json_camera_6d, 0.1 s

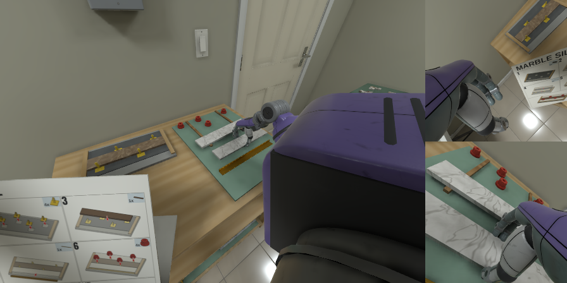R 134 -7 669, 0 75 66, -59 -54 60, 52, tips 14 12 124, 23 79 125, 6 79 125, -10 40 63. L -538 27 25, 14 94 30, 30 25 -92, 30, tips 15 -24 125, 23 -69 125, 6 -69 125, -10 -40 66. Base. Head -49 41. Camera 460, 0 -75 -66
{"right": {"position": [0.134, -0.007, 0.669], "rotation": [-0.809, 0.391, -0.439, -0.588, -0.538, 0.604], "gripper": 0.052, "thumb": [0.014, 0.012, 0.124], "index": [0.023, 0.079, 0.125], "middle": [0.006, 0.079, 0.125], "ring": [-0.010, 0.040, 0.063]}, "left": {"position": [-0.538, 0.027, 0.025], "rotation": [0.943, -0.219, 0.249, 0.300, 0.246, -0.922], "gripper": 0.030, "thumb": [0.015, -0.024, 0.125], "index": [0.023, -0.069, 0.125], "middle": [0.006, -0.069, 0.125], "ring": [-0.010, -0.040, 0.066]}, "base": [0.000, 0.000, 0.000], "head": [-0.847, 0.721]}

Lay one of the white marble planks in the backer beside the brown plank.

{"right": {"position": [0.134, -0.017, 0.660], "rotation": [-0.809, 0.386, -0.442, -0.587, -0.545, 0.599], "gripper": 0.037, "thumb": [0.018, 0.047, 0.116], "index": [0.022, 0.061, 0.122], "middle": [0.005, 0.064, 0.122], "ring": [-0.010, 0.040, 0.061]}, "left": {"position": [-0.538, 0.026, 0.025], "rotation": [0.943, -0.219, 0.249, 0.300, 0.245, -0.922], "gripper": 0.030, "thumb": [0.015, -0.024, 0.125], "index": [0.023, -0.069, 0.125], "middle": [0.006, -0.069, 0.126], "ring": [-0.010, -0.040, 0.066]}, "base": [0.000, 0.000, 0.000], "head": [-0.845, 0.721]}
